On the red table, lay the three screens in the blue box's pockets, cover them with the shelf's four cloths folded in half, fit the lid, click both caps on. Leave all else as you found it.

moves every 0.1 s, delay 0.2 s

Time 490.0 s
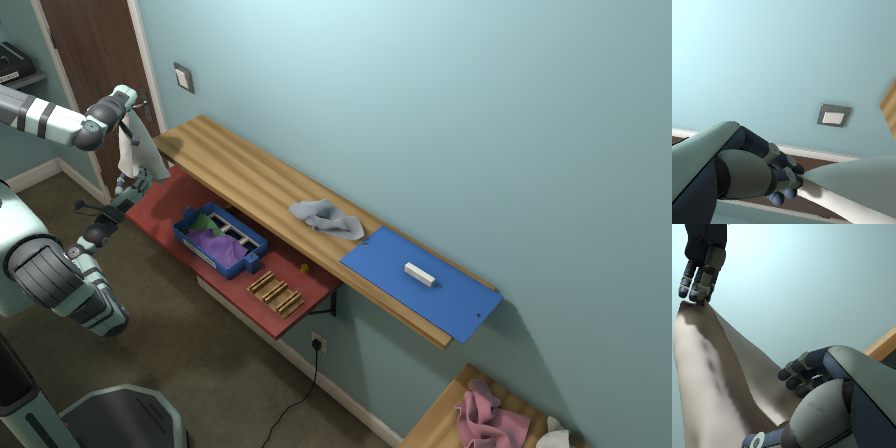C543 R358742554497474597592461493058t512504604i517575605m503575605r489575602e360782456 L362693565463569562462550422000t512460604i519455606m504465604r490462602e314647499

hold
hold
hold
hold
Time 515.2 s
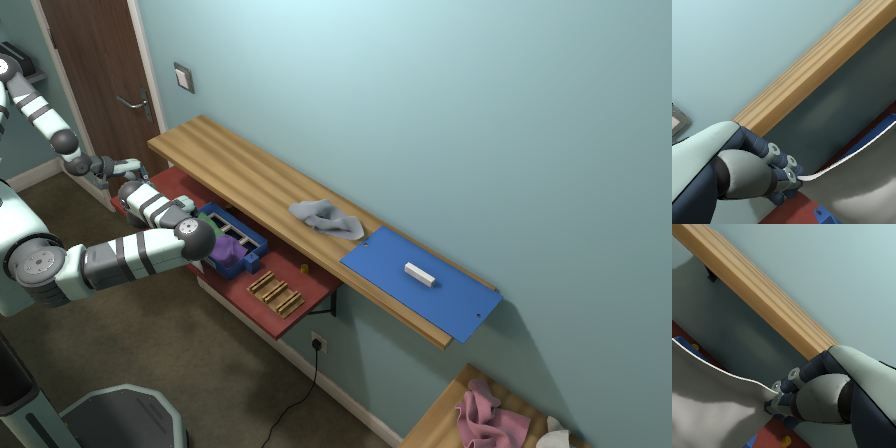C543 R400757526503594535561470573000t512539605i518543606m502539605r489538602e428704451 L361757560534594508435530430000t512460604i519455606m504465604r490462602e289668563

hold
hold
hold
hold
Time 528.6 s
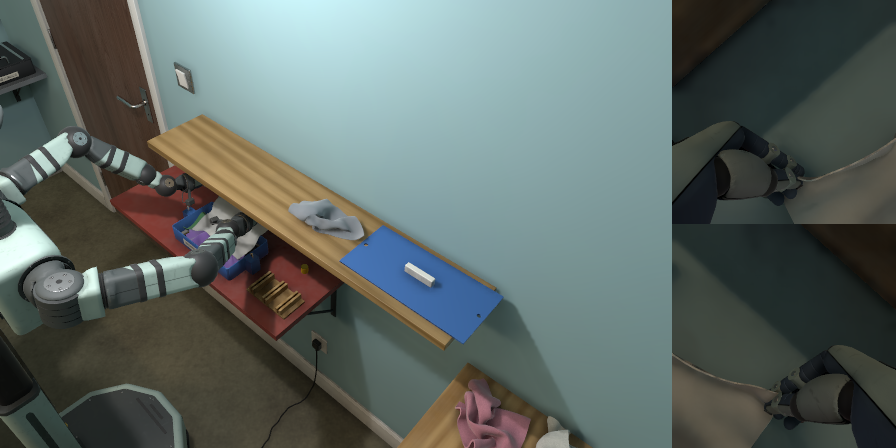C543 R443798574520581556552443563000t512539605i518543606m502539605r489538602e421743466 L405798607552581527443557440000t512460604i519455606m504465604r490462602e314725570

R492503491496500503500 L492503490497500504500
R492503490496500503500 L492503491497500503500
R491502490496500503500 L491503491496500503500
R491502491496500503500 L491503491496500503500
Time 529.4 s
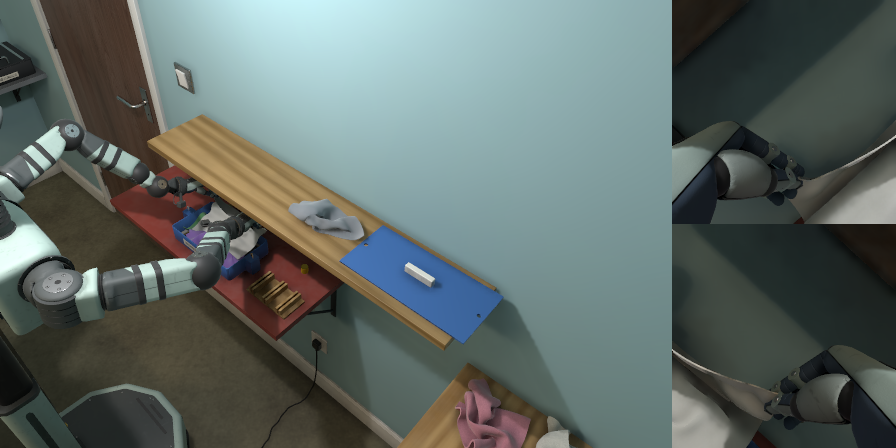C543 R436801566512588546557456569000t512539605i518543606m502539605r489538602e424740461 L398801600544588518439544434000t512460604i519455606m504465604r490462602e310721571

R495502493498500502500 L494501494498500502500
R496501495e500504498 L496501495
R497500497499500501500
L499500498499500500500
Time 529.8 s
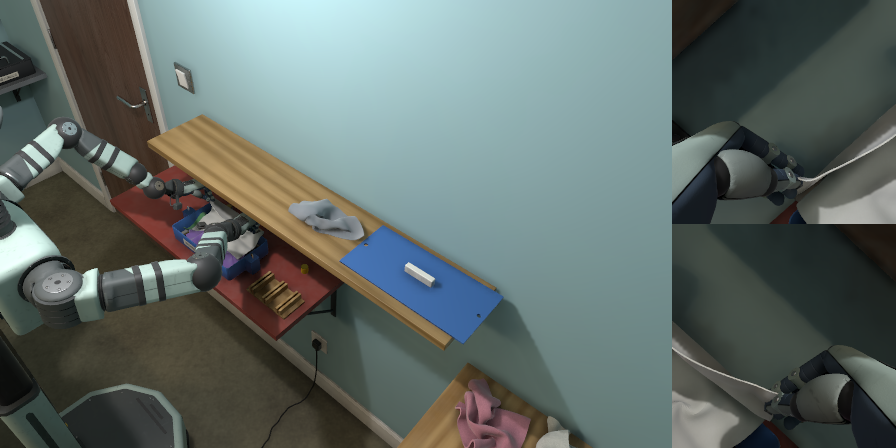C543 R433802563510590543558460571000t512539605i518543606m502539605r489538602e425739459 L395802597541590515437540433000t512460604i519455606m504465604r490462602e309719571

R499500499
hold
hold
hold
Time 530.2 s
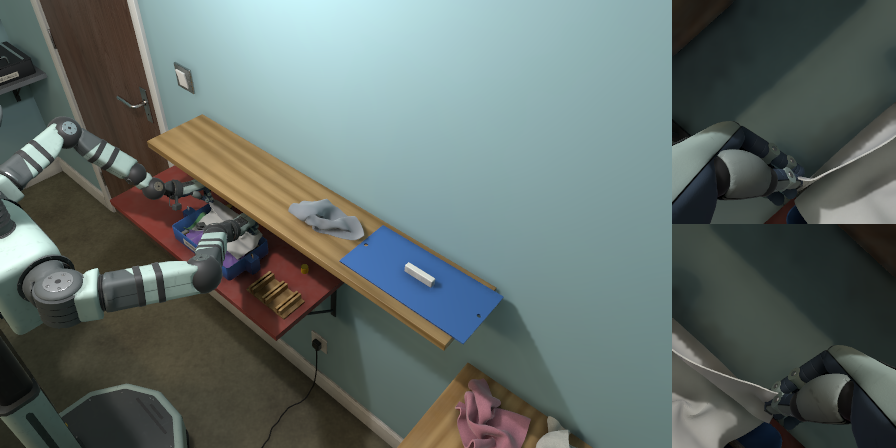C543 R433803562509590542559461571000t512539605i518543606m502539605r489538602e425740458 L395803596541590514437539433000t512460604i519455606m504465604r490462602e308719571

L499499499
hold
hold
hold
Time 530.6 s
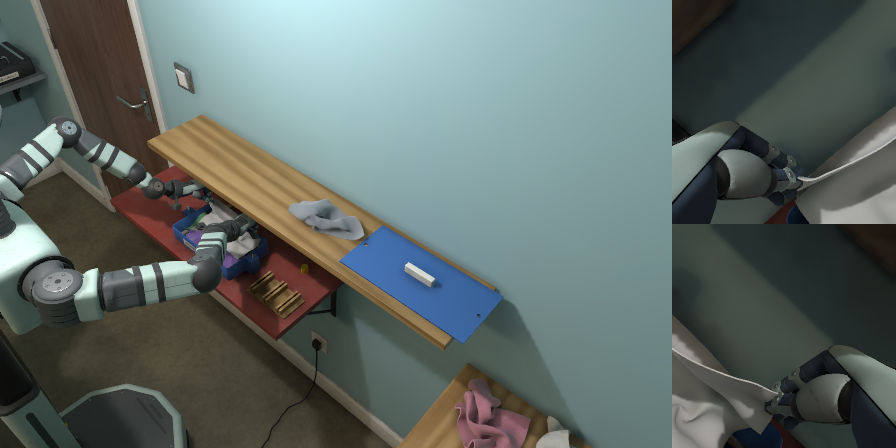C543 R433803562509590542559461571000t512539605i518543606m502539605r489538602e425740458 L395803596541590514437539433000t512460604i519455606m504465604r490462602e308719571

hold
R499499498
R498500497 L498500497500500501500
R497501496499500501500 L496501496499500502500
R496503494498501502500 L495502494498500502500
R495503493497501502500 L495503493497501502500
R494503492497500503500 L494504493497501503500e498502501
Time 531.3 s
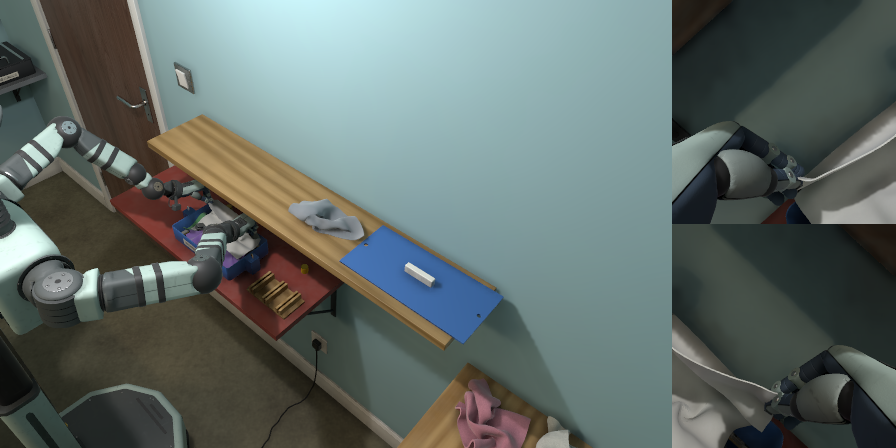C543 R432803561508591541559462571000t512539605i518543606m502539605r489538602e425740458 L394803595539591514437537432000t512460604i519455606m504465604r490462602e308718571

R494503492497500503500 L493504493497500503500e498502501
R493504492496500503500 L493504492497500503500e498502501
R494504492496500503500 L493504492497500503500
R494505492496500503500 L493505492497500503500
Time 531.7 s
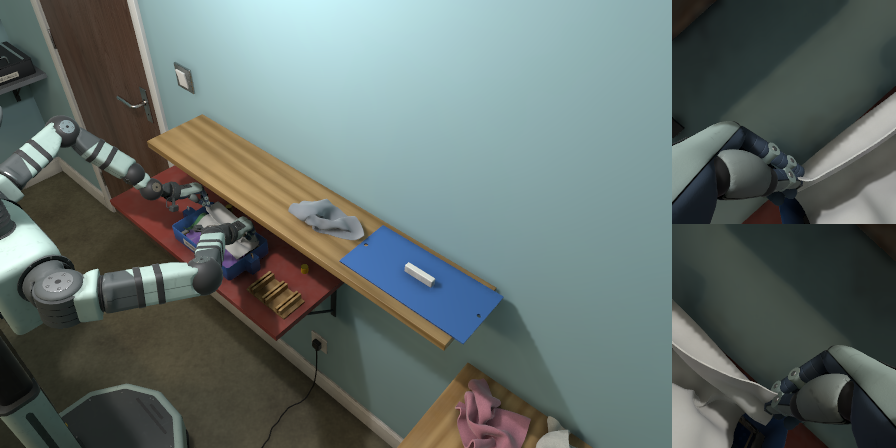C543 R430805558505593537561468573000t512539605i518543606m502539605r489538602e426740457 L392805592536593509435532431000t512460604i519455606m504465604r490462602e307718572

R493505492496500503500 L494505492497500504500
R493505493496500503500 L494505492496500504500
R494504493496500503500 L494505493496500503500
R494504493496500503500 L494505494497500503500
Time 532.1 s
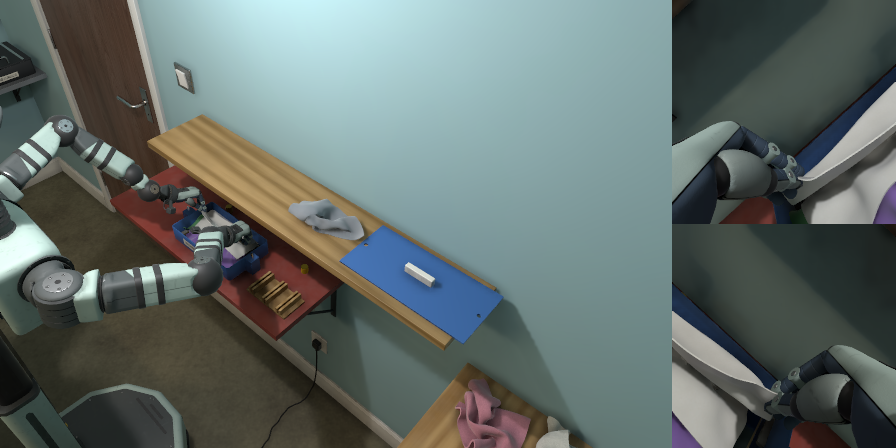C543 R427808555501595532562475574000t512539605i518543606m502539605r489538602e426740456 L389808589531595505433525430000t512460604i519455606m504465604r490462602e306718572

R495504494496500503500 L494504494497500504500
R495504495497500503500 L495503494497500503500
R496502496 L497502496498500502500
R498501497499500501500 L498501498
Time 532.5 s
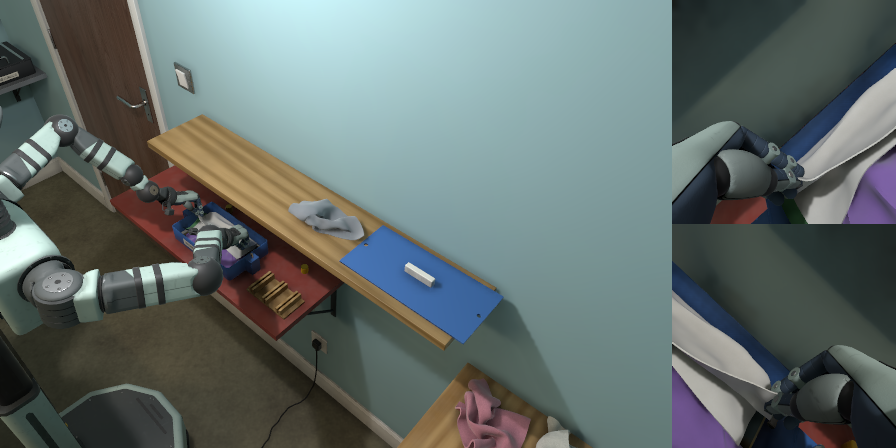C543 R425810552496596526563482576000t513539605i518543606m502539605r489538602e426740457 L386810586526597500432518429000t512460604i519455606m504465604r490462602e307718572

L498500498
hold
hold
hold
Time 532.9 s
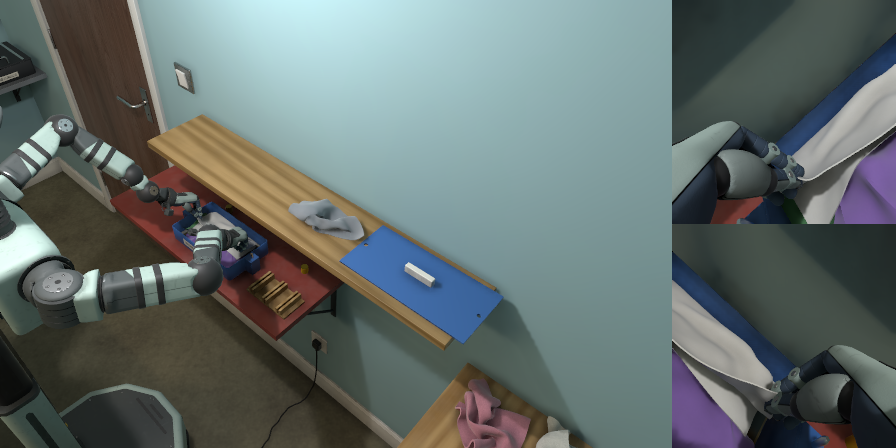C543 R424811551494597524563485576000t513539605i518543606m503539605r489538602e426740456 L386811585524597498432515428000t512460604i519455606m504465604r490462602e307718572

hold
R499500499 L500500500
R499501499501501499500 L500501500500500499500
R499502499 L499501499501500498500
R499503500502500498500 L499502499502500498500
R499504500503500497500 L500504499503500497500
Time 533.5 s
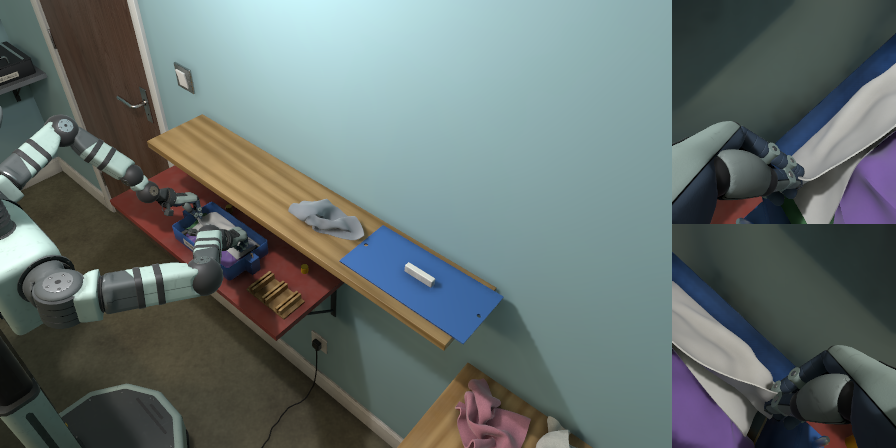C543 R424811551495597525564484575000t513539605i518543606m503539605r489538602e426740456 L386811585525597498432516428000t512460604i519455606m504465604r490462602e307718572

R499504499503500497500 L500505500503500497500
R500504499503500497500 L500504500503500497500
R500503499503500498500 L500503500502500497500
R500501500502500499500
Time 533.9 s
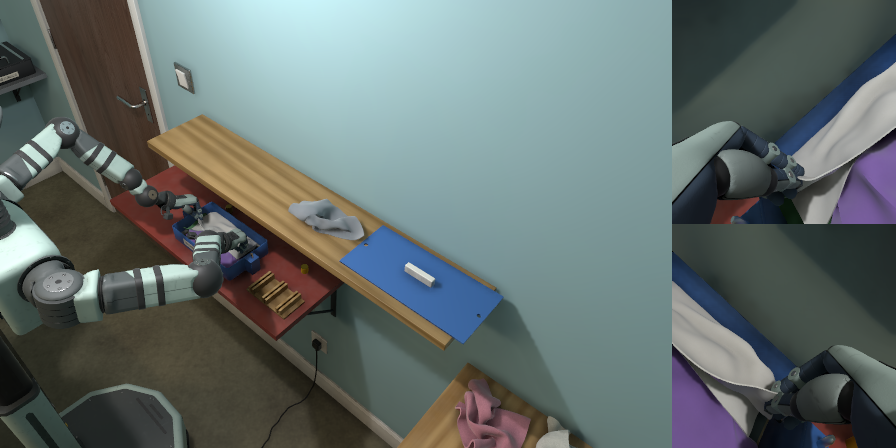C543 R424813551498596528563479575000t513539605i518543606m503539605r489538602e426741456 L386813585528596501433521429000t512460604i519455606m504465604r490462602e307720572

R500500500501500499500 L499500500501500499500
R499500499
hold
L500499499
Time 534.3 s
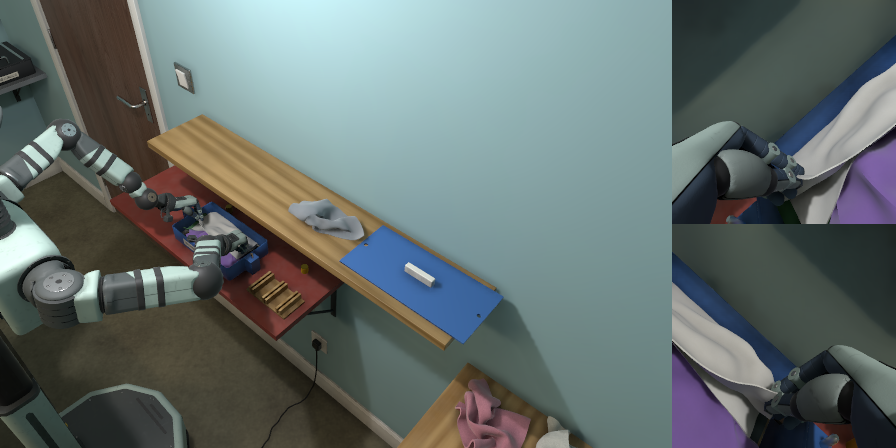C543 R424814552500595531562475574000t513539605i518543606m503539605r489538602e426742456 L386814586531595503433524430000t512460604i519455606m504465604r490462602e307722573

hold
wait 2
Rt504530484i497480490m502494496r500502501 Lt505471484i497520490m501504497r500498501
Rt502510494i499495497m500506499r500507500 Lt502490495i498504498m499491501r500493501
Rt500488500i500513500m500519502r499519501 Lt501514501i499489500m499478503r499480501
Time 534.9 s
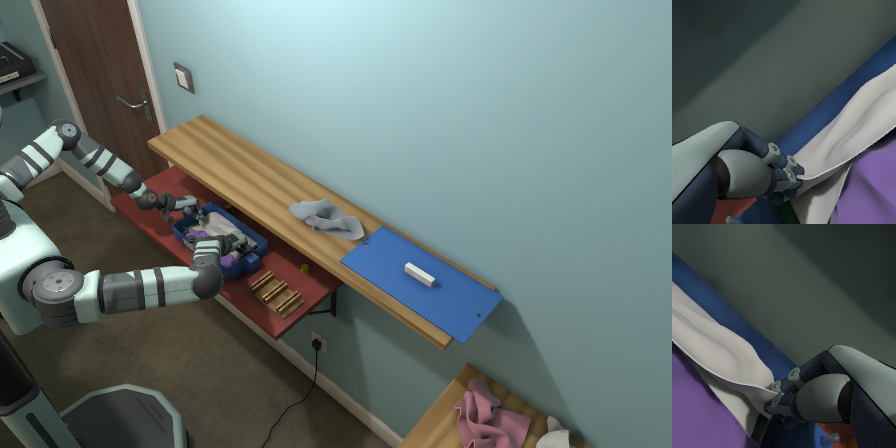C543 R424814552501595531562475574000t513539605i518543606m503539605r489538602e426743456 L386814586531595504433525430000t512460604i519455606m504465604r490462602e307722573

Rt499480500i500517500m499520501r500519500 Lt501523500i499484499m500477502r500479500
Rt500475499i499517499m499516499 Lt501527501i499483499m500479503r500483500
Rt500483500i499511500m500509499r501508499 Li500490499m501489500r501492499
Rt500493500m500504500r500505500 Lt500507500
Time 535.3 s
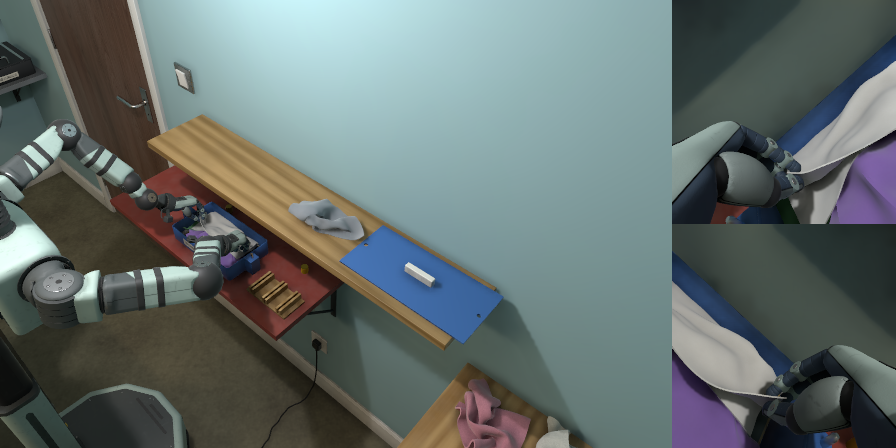C543 R424814552501595531562475574010t513531605i519552606m504554606r489553603e426742456 L386814586531595504433525430008t513468605i518447606m502448606r489446603e307722572

Rt500499500i500501500r500504500 Lt500501500i500501500
Rt500501500 Li500501500r500499500
hold
hold
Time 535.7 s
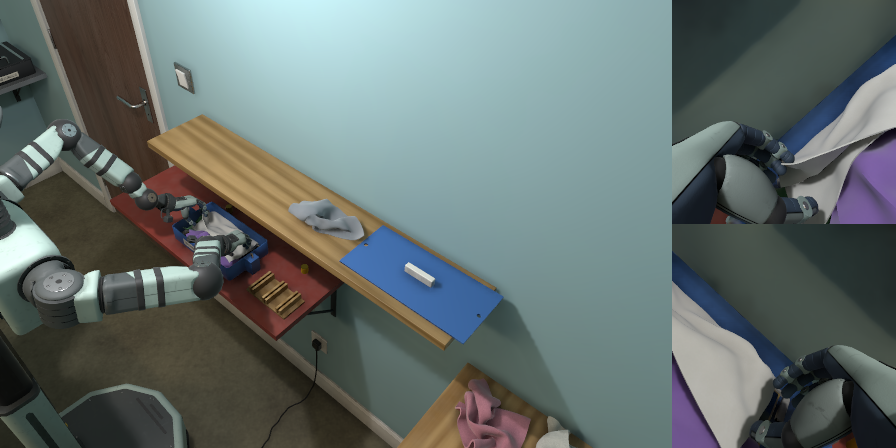C543 R424814552501595531562475574035t513515604i518563605m504563606r489562602e426742456 L386814586531595504433525430035t513485605i518437605m503438606r490438602e307722572

L499499499
R499499499 L499499498
L498499498
R499499498e500504498 L498499498
R499498498 L498498498
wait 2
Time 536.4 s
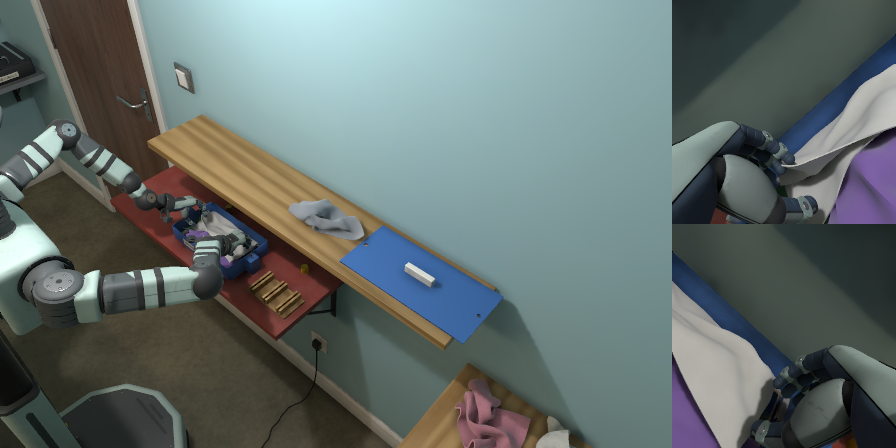C543 R424814551501595531562475574034t513516604i518562605m504563606r489563602e426743455 L386814585531595504433525430034t513484605i518438605m503438606r490437602e307722573

hold
R498499499
L499499499
hold
hold
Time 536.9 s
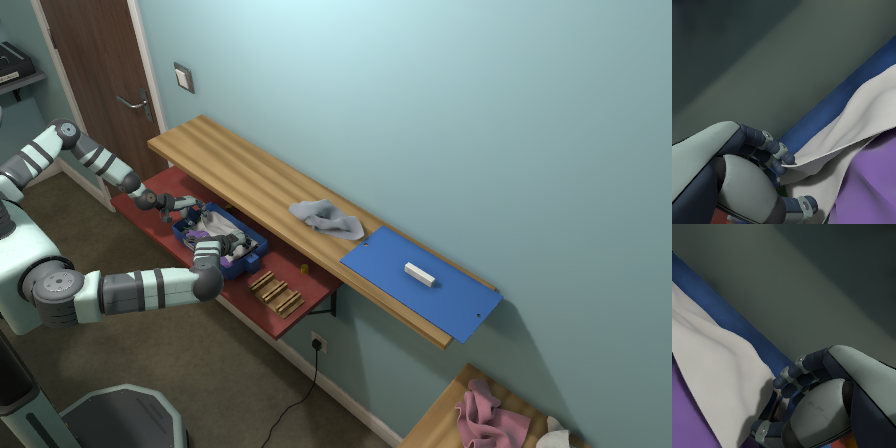C543 R424814551501595531562475574034t513516604i518562605m504563606r489563602e426743455 L386814585531595504433525430034t513484605i518438605m503437606r490437602e306721573

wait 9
L499498499
L499496499
L499495500
L498495500
L498496500
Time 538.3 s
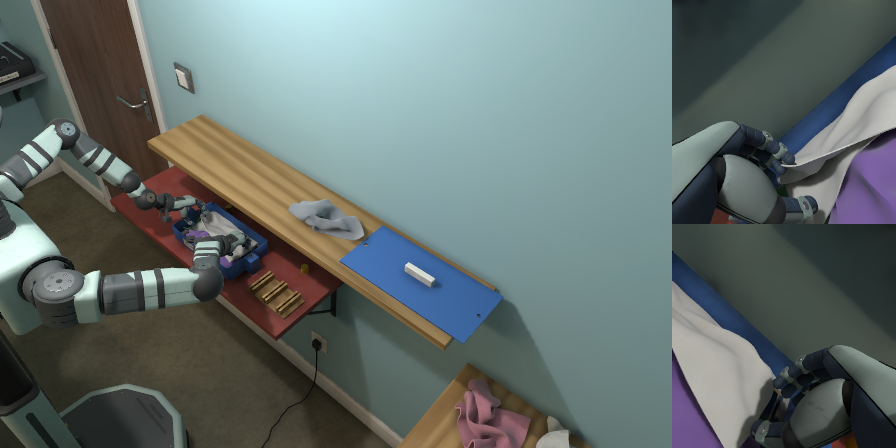C543 R424814551501595531562475574034t513516604i518562605m504563606r489563602e426743455 L386813585531595504433525430034t513484605i518438605m503437606r490437602e306721573

L499497500
L499497499
hold
L499499500501499500500
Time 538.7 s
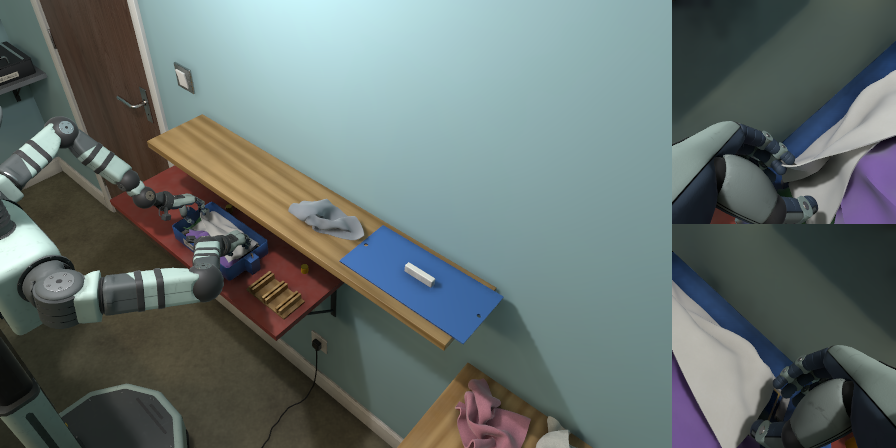C543 R424814551501595531562475574034t513516604i518562605m504563606r489563602e426743455 L385812585531595504433525430034t513484605i518438605m503437606r490437602e306720573

L499499500
L499499499500500500500
hold
hold
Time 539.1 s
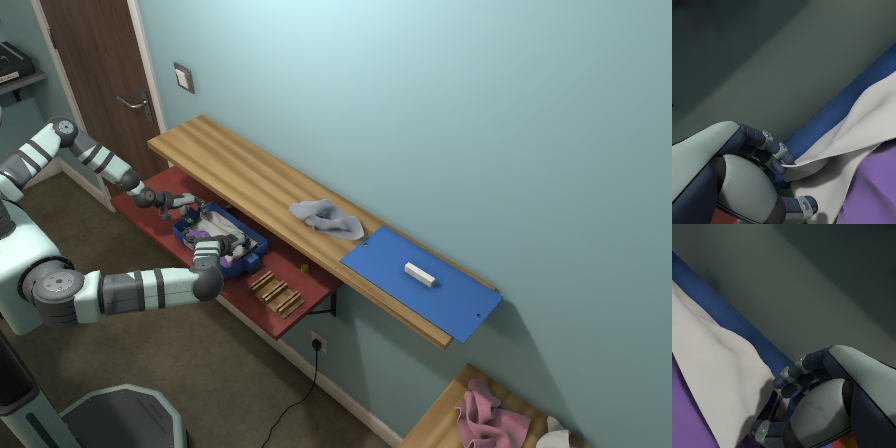C543 R424814551501595531562475574034t513516604i518562605m504563606r489563602e426743455 L385811585531595504434525429034t513484605i518438605m503437606r490437602e306719573

Lt502498500i500497500
Lt522487499i501487500m500491502r500497501
Lt540470489i503462492m500468501r499483501
Lt541454475i504454484m500451492r497467497
Lt520446463i503462481m500452484r496455487
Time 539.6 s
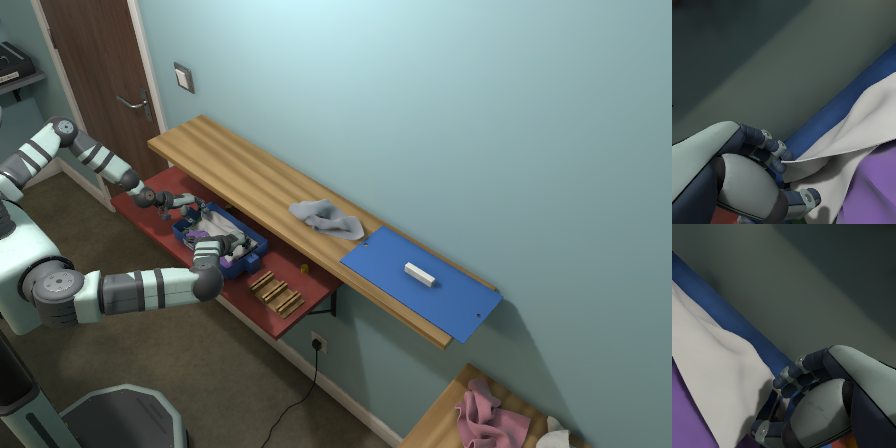C543 R424814551501595531562475574034t513516604i518562605m504563606r489563602e426743455 L385811585531595504434525429035t525478605i518429606m503432607r490435603e306719573

Lt495454466i502477483m501463478r497463484
Lt488472478i501489490r498475483
Lt494491493i500499500m500495496r500492494
Lt498504504i495518515m499518512r500504503
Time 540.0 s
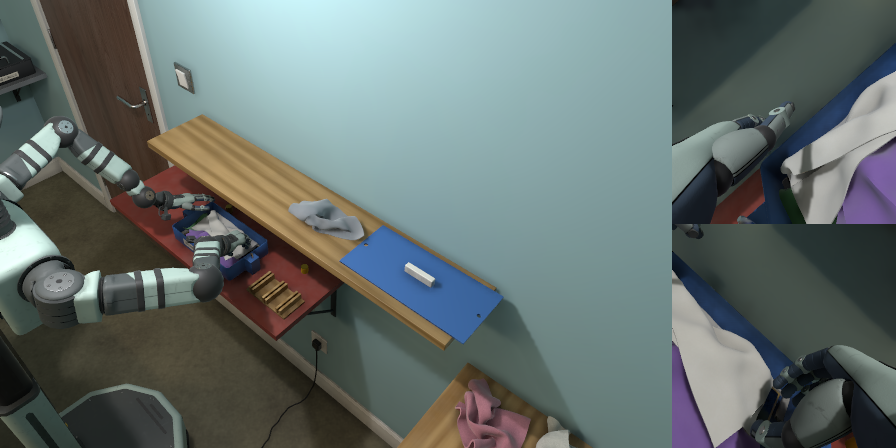C543 R424814551501595531562475574034t513516604i518562605m504563606r489563602e426743455 L385811585531595504434525429028t555420567i522383586m504376590r486387591e306719573

Lt495517511i492545524m499558517r502535516
Lt486528510i493565518m501583489r504572501
Lt475537502i497557507m502568466r505573470
Lt475532497i500533499m502534462r505547457
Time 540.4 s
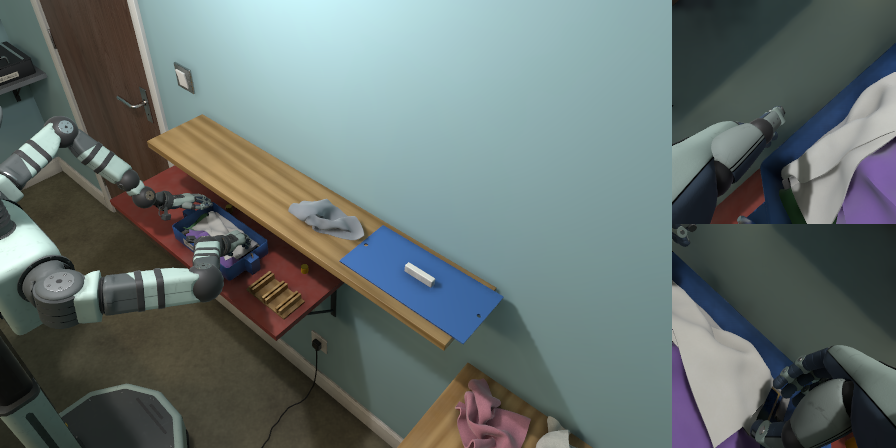C543 R424814551501595531562475574034t513516604i518562605m504563606r489563602e426743455 L385811585531595504434525429001t547424572i516410604m503411605r487404599e306719573

Lt482522494i501514497r502515469
Li500504499m500502493
Lt497503497i500504499m500500496r500500495
Lt499501499i500502499r500499496
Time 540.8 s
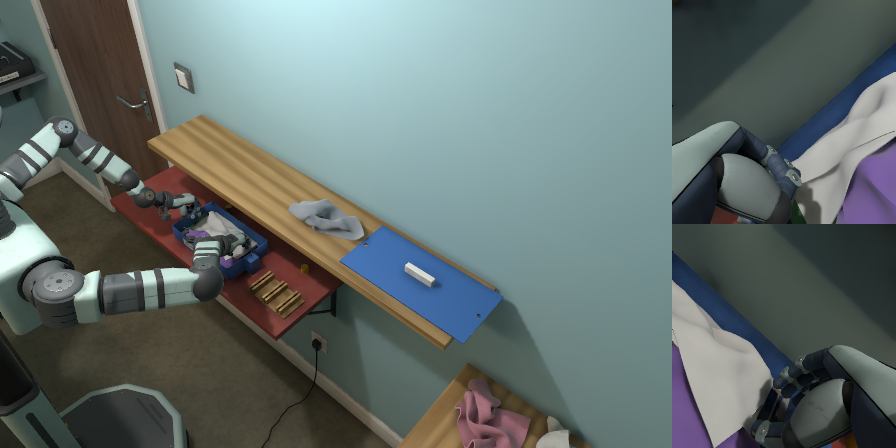C543 R424814551501595531562475574034t513516604i518562605m504563606r489563602e426743455 L385811585531595504434525429000t521461571i514456606m505463566r492467560e306719573

L500499500t499501499i500502499
R500498499 L501499500r500500499
R500497499 L502499501
R499496499 L504499502
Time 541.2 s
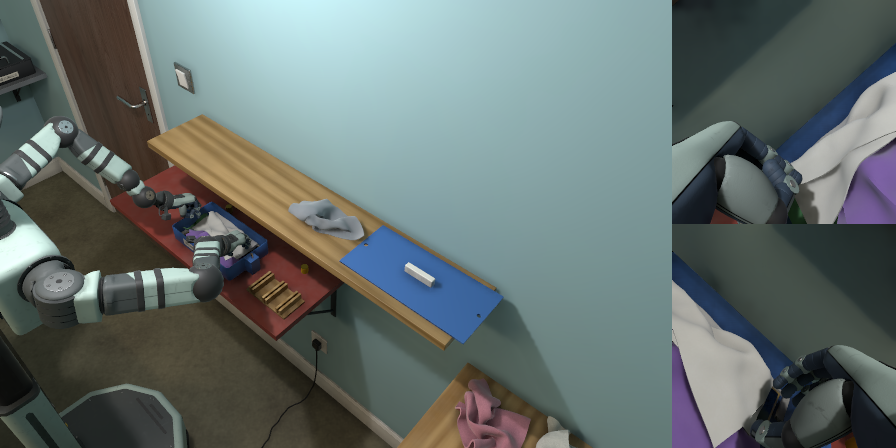C543 R424814551501595531562475574034t513516604i518562605m504563606r489563602e426743455 L385811586531595504434525429000t518463568i514460604m505463563r492466556e306719573

R498495499 L506498504
R499494499 L508498506
R499494498 L508499506
R499493498 L508500506
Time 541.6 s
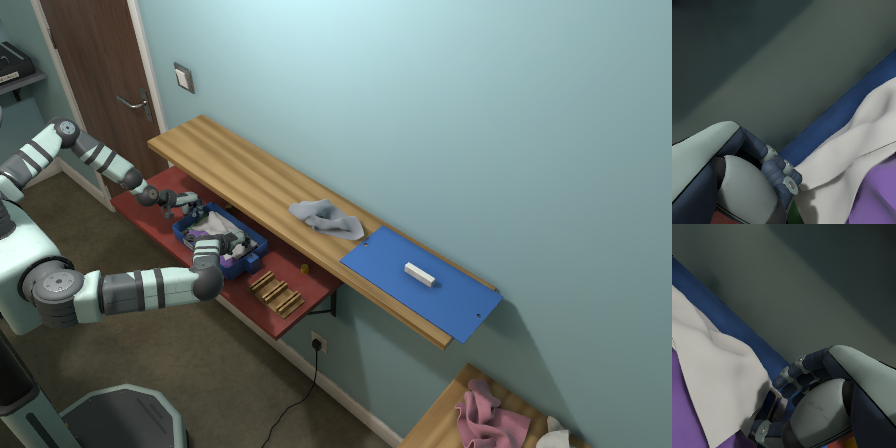C543 R424812551501595531562475574034t513516604i518562605m504563606r489563602e426742454 L388811587531595504434525429000t518463568i514460604m505463563r492466556e307720572

R498491498 L508501505
R497490498 L508503505
R498490497 L506505504
R498491497 L505506502
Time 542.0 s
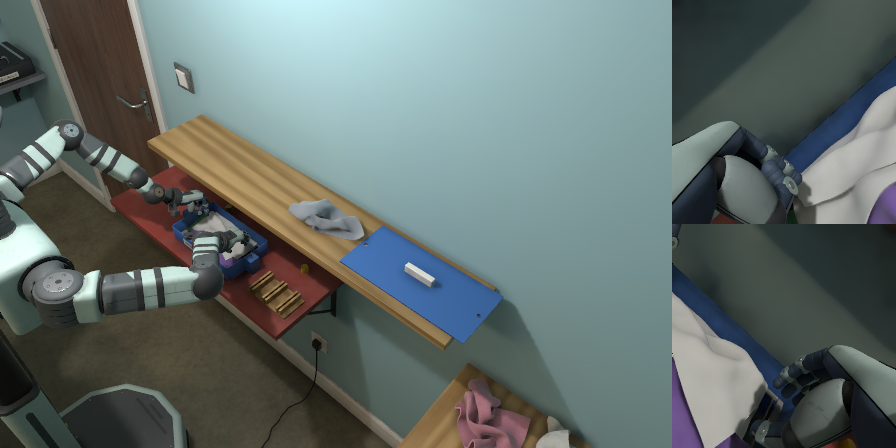C543 R423809551501595531562475574034t513516604i518562605m504563606r489563602e427741454 L392812590531595504434525429000t518463568i514460604m505463563r492466556e310721571

R498492498 L503505501
R498494498 L502502501
L500501500
hold
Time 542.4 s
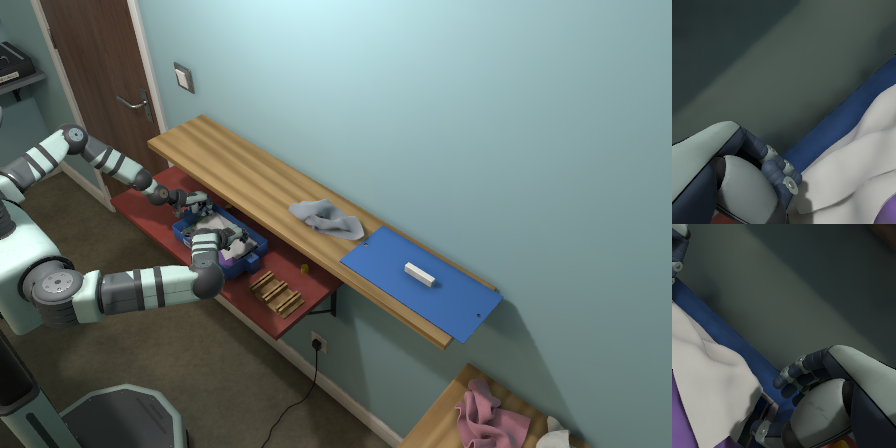C543 R423806550501595531562475574034t513516604i518562605m504563606r489563602e427739453 L394814592531595504434525429000t518463568i514460604m505463563r492466556e312724570

hold
hold
hold
hold
hold
R499499500 L499499500
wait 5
L499500499
L499501499
L499502499
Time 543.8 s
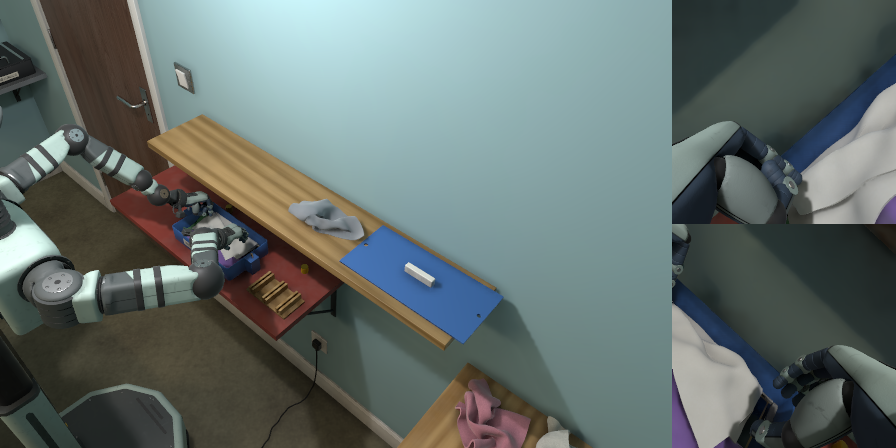C543 R423805550501595531562475574034t513516604i518562605m504563606r489563602e427738453 L394814592531595504434525429000t518463568i514460604m505463563r492466556e312724570

L500502499
L500503499
L499503499
L499503500
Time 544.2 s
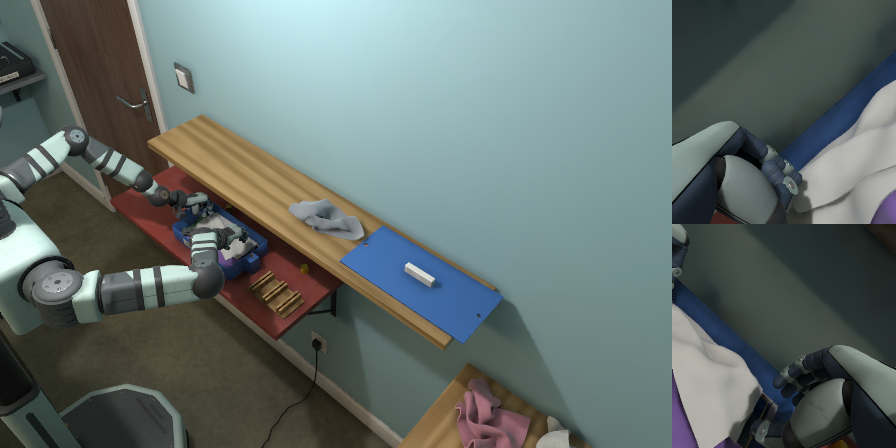C543 R423805550501595531562475574034t513516604i518562605m504563606r489563602e427738453 L394815592531595504434525429000t518463568i514460604m505463563r492466556e313725570

L499503500
L499504499
L499504499
L499504499
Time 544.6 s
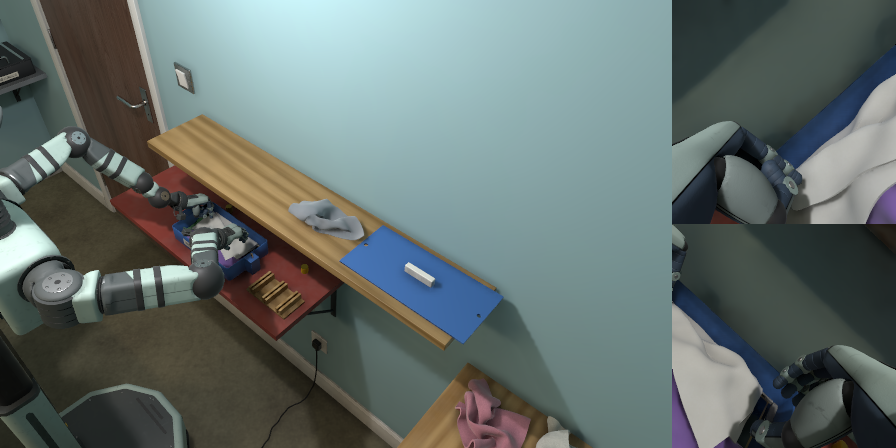C543 R423805550501595531562475574034t513516604i518562605m504563606r489563602e427738453 L394817592531595504434525429000t518463568i514460604m505463563r492466556e313726570

L499504499
L499504499
L499503500
L499503499
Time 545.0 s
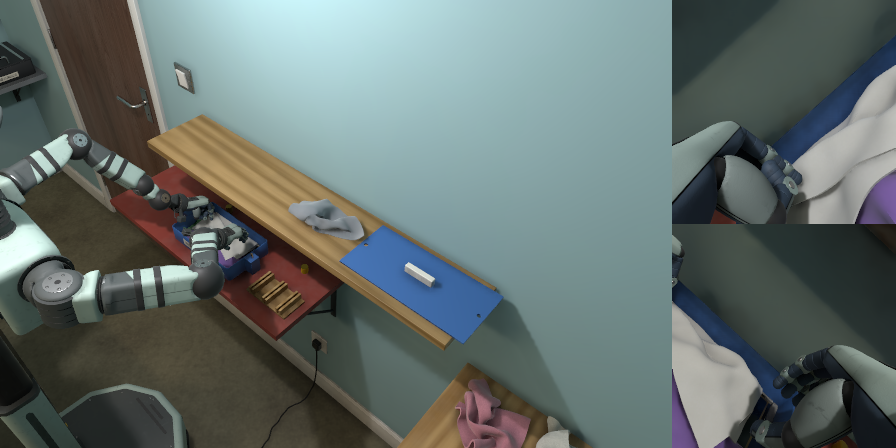C543 R423805550501595531562475574034t513516604i518562605m504563606r489563602e427738453 L394819592531595504434525429000t518463568i514460604m505463563r492466556e314728570

L499504499
L499504499
L499503499
L499503500
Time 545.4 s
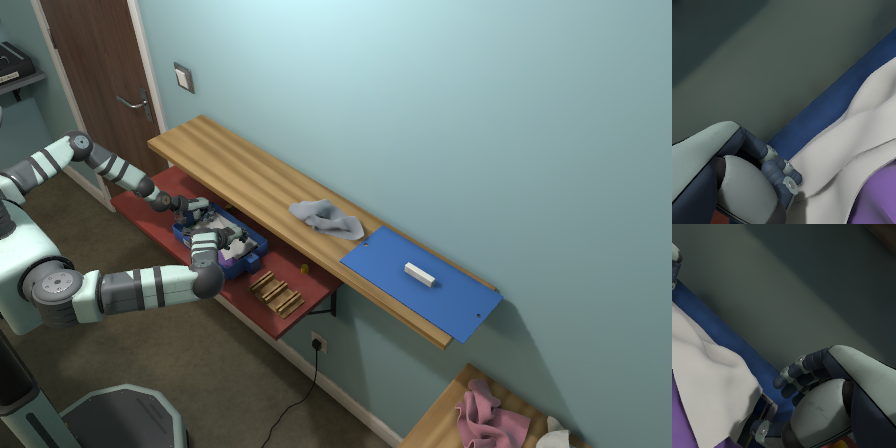C543 R423805550501595531562475574034t513516604i518562605m504563606r489563602e427738453 L394821592531595504434525429000t518463568i514460604m505463563r492466556e314729570

L499503500
L499503499
L499502499
L499501499
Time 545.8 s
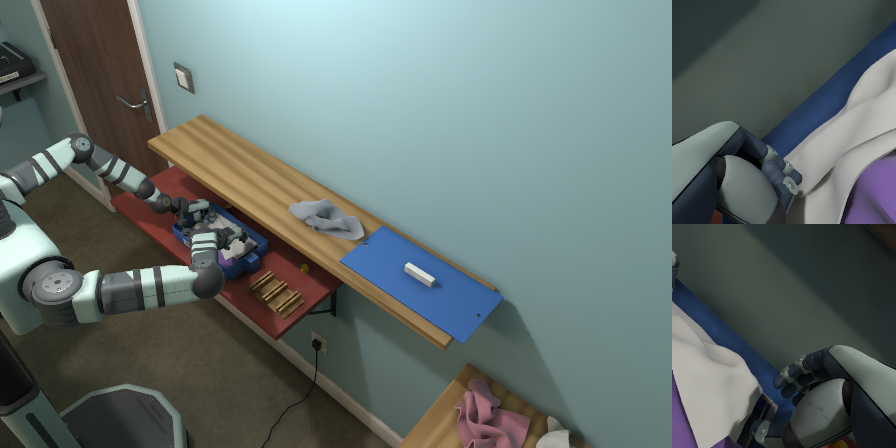C543 R423805550501595531562475574034t513516604i518562605m504563606r489563602e427738453 L394823592531595504434525429000t518463568i514460604m505463563r492466556e315731569

hold
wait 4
L499500499
L498500498500500501500
L497499498501500501500
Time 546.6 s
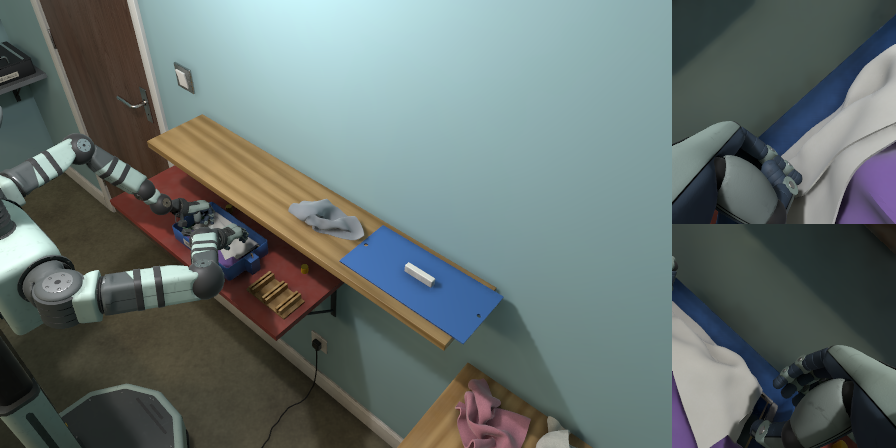C543 R423805550501595531562475574034t513516604i518562605m504563606r489563602e427738453 L394824592531595504434525429000t518463568i514460604m505463563r492466556e315732569

L497498497501500501500
L496499496501499502500e500501500
L496500495502499502500e500502500
L495500496502499502500
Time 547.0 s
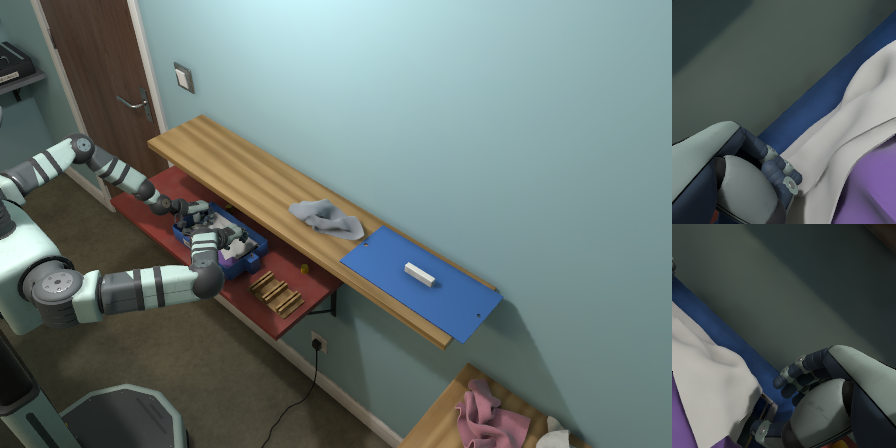C543 R423805550501595531562475574034t513516604i518562605m504563606r489563602e427738453 L393824591530595505433524430000t518463568i514460604m505463563r492466556e315731569

L495500496502499502500
L496499495
L496499495502500501500
L495499496502500502500
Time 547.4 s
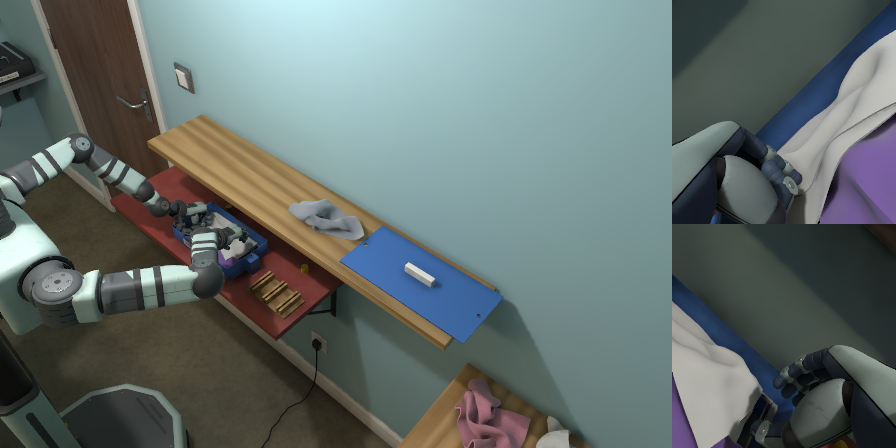C543 R423805550501595531562475574034t513516604i518562605m504563606r489563602e427738453 L391824590527596508434524429000t518463568i514460604m505463563r492466556e315731569

L495499496
L496499495501499501500
L496500495
L496499496
